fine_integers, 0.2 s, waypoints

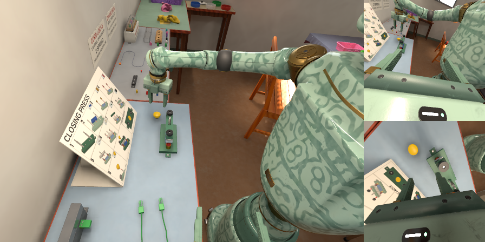R 528 -378 162, -1 0 -100, -94 34 1, 56. L 358 172 315, -14 -97 -18, -99 12 10, 110. Base. Camera 503 326 738, -10 -71 -70, -99 4 10
52800,-37782,16164,18072,-25656,-94,5573,35828,17179,31451,12822,-13389,9540,11000,0,0,0

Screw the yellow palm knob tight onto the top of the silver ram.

53014,-39484,14499,20289,-24043,-91,5573,35831,17181,31450,12801,-13371,9555,11000,-2,-10,0
